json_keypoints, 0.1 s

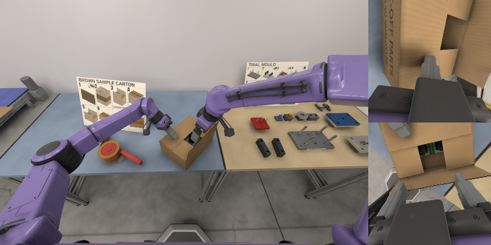R 491 -76 223, 16 16 -97, 74 -67 1, 94. L 539 46 121, -23 -61 -76, -53 -58 62, 0. Base. Head 0 49. Camera 127 -1 693, 66 0 -75, 0 -100 0
{"right": {"points": [471.5, -95.4, 340.1, 448.9, -38.0, 222.6, 533.3, -114.0, 224.1]}, "left": {"points": [567.0, 119.4, 211.6, 534.0, 40.6, 126.7, 544.6, 52.1, 114.3]}, "base": [0.0, 0.0, 0.000], "head": [0.001, 0.849]}

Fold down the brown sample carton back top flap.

{"right": {"points": [418.7, -134.7, 315.7, 406.1, -65.2, 203.3, 490.4, -141.3, 204.1]}, "left": {"points": [568.1, 120.7, 208.2, 535.7, 42.5, 122.6, 546.5, 54.2, 110.2]}}
